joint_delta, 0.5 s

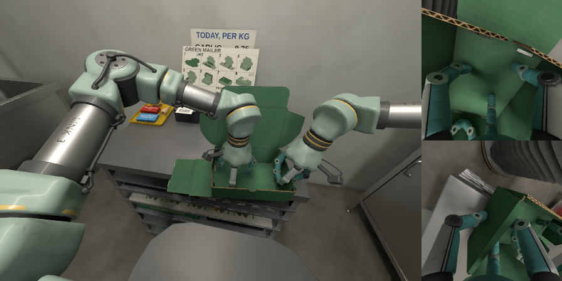R joints 117 39 -122 112 -82 70 122, 434 -148 884, -11 24 -96, -10 96 25, 10, tips 0 -18 145, 4 9 144, -5 10 144. L joints 107 14 -108 105 -102 85 121, 435 4 868, 0 -2 -100, 52 85 -2, 79, tips 0 48 147, 40 -26 146, -40 -24 146. Torso joints 260. Base. Head 11 41. Camera 107 16 1303, 73 15 -66, 20 -98 0

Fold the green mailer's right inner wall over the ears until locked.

R546390448503445545573516t500526485i471477469m528478471 L492496489502488496508503t500501500i503505501m498498502 B500500500
